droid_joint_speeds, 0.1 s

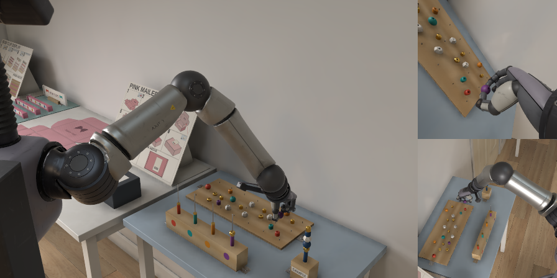R joints 127 33 -47 93 -73 33 64, 390 -548 68, 0 0 -100, 89 -45 0, 8, tips 14 24 90, 15 52 92, 6 37 59, -8 34 53. Torso joints 786. Base. Camera -625 -527 764, 90 16 -41, 17 -99 -1

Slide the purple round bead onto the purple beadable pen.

[0.49, -0.39, -0.40, 0.79, -0.13, 0.32, -0.36, 0.92, 0.000, 0.000, 0.000, 0.000, 0.000, 0.000, 0.000, 0.000, 0.000, 0.000, 0.000, 0.000, 0.000, 0.000, 0.000, 0.00]
